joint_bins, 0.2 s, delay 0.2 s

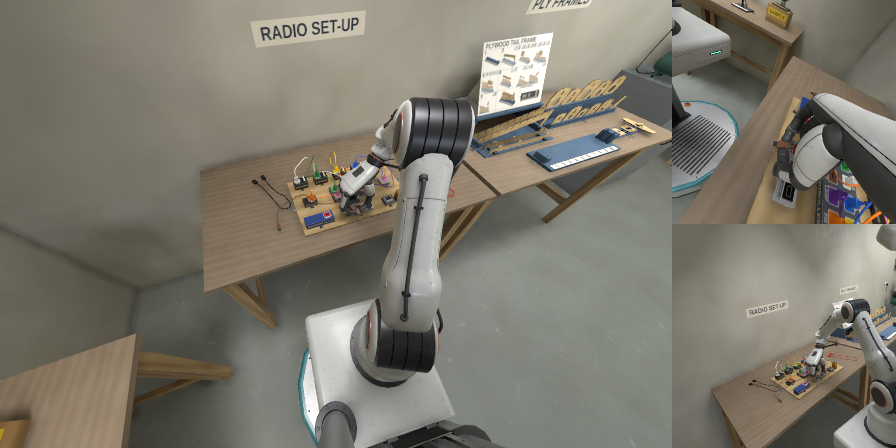R joints 20 34 94 -123 -97 86, 514 -74 41, -22 -2 -98, -10 100 0, 0, tips 24 51 154, 26 81 156, 9 64 89, -14 61 79, -31 59 72. Torso joints 508. Base. Camera 13 138 715, 57 -14 -81, -25 -97 0

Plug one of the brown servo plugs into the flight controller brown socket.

128 130 127 127 130 126 0 128 128 128 128 128 128 128 128 128 128 128 128 128 128 128 128 128 128 128
